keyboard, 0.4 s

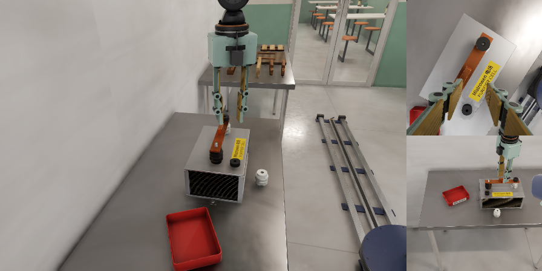R 73 362 743, 0 100 -1, 98 0 17, 49. Camera 599, -2 51 86, 100 3 0

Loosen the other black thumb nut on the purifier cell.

> a5 f1 w53 e33
